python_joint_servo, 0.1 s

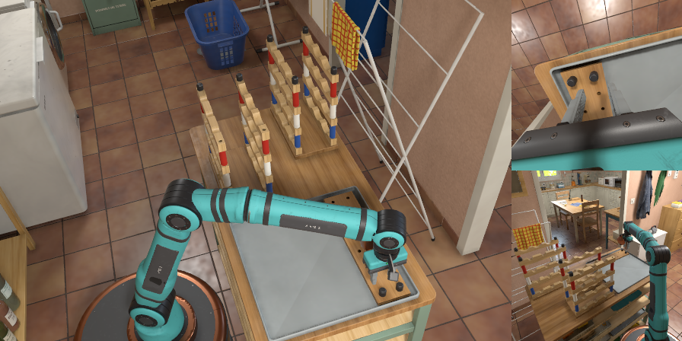R joints 8 17 81 0 83 -116, 822 -102 942, 0 1 -100, -95 -32 0, 42. Base. Camera 610 -987 2300, -9 70 -71, 100 4 -8
arm.servo_j([0.134, 0.294, 1.406, 0.006, 1.441, -2.031])
arm.gripper.move(0.042)
base.move(0.000, 0.000, 0.000)

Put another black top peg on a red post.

arm.servo_j([0.142, 0.309, 1.439, 0.003, 1.390, -2.038])
